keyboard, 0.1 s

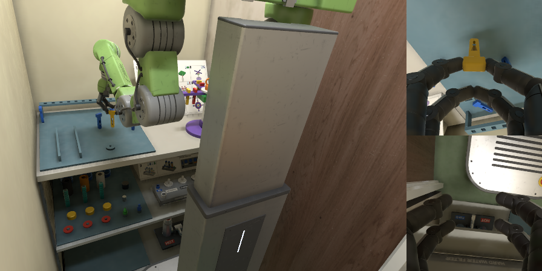R 176 859 937, 10 98 -18, -80 -3 -60, 50, tips 18 -33 147, 18 33 147, -18 33 147, -18 -33 147. L -322 496 1013, -1 98 18, -100 0 -8, 19, tips 18 17 146, 18 -18 146, -18 -5 141, -18 5 141. Base. Camera 1469, 6 49 87, 99 -13 0

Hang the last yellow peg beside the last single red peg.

L> d17 r26 w15 e3 x15
